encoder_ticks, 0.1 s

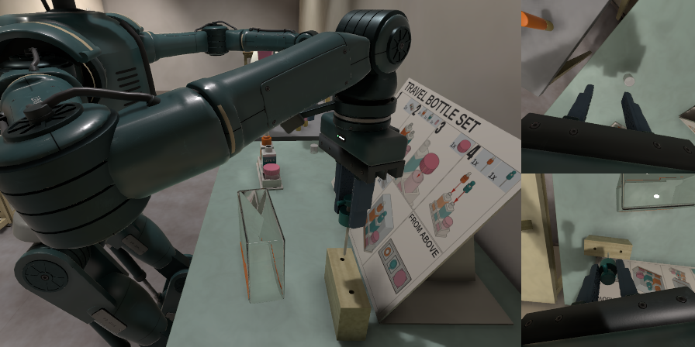R joints 89 68 -76 96 -89 103 18, 451 -393 178, -1 -1 -100, -17 99 -1, 26. L joints 90 36 -90 72 90 -90 -124, 568 234 111, 0 0 -100, 34 -94 0, 46. Torso joints 394. Base. Camera 283 -741 428, 13 88 -46, 99 -15 -2
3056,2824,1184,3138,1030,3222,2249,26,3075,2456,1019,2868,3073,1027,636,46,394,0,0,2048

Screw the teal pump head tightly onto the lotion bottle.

3059,2778,1195,3182,1047,3238,2131,18,3044,2378,1017,2793,3056,1054,606,46,394,0,0,2048
